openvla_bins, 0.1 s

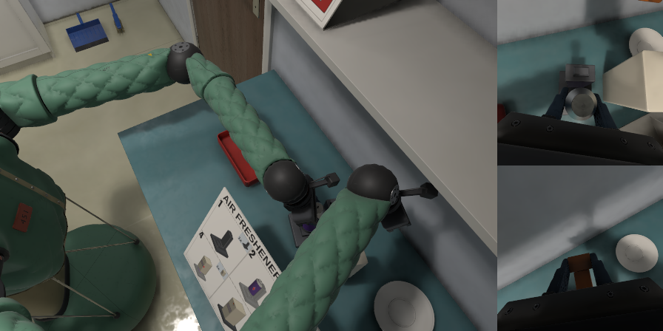R 340 104 790, 55 31 77, 19 86 -47, 37. L 176 123 886, 48 44 76, -2 87 -49, 44. Camera 1761, 0 -49 -87

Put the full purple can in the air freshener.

128 128 128 128 128 128 0 128 129 130 128 128 128 79
